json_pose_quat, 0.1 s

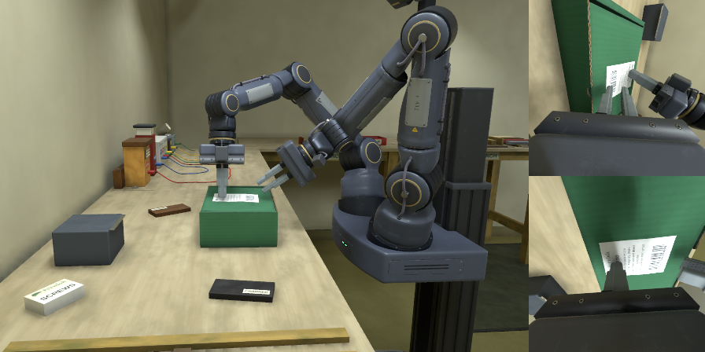R 514 109 99, 1 25 -97, -100 3 0, 0. L 409 106 119, 82 -3 -57, 57 -1 82, 14. Base. Camera 499 1118 351, -9 -98 -20, -100 9 1
{"right": {"position": [0.514, 0.109, 0.099], "rotation": [0.089, -0.691, 0.712, 0.088], "gripper": 0.000}, "left": {"position": [0.409, 0.106, 0.119], "rotation": [0.334, 0.636, 0.618, 0.321], "gripper": 0.014}, "base": [0.000, 0.000, 0.000]}

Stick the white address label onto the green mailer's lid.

{"right": {"position": [0.503, 0.109, 0.107], "rotation": [0.088, -0.691, 0.712, 0.088]}, "left": {"position": [0.383, 0.113, 0.142], "rotation": [0.325, 0.641, 0.622, 0.312]}}
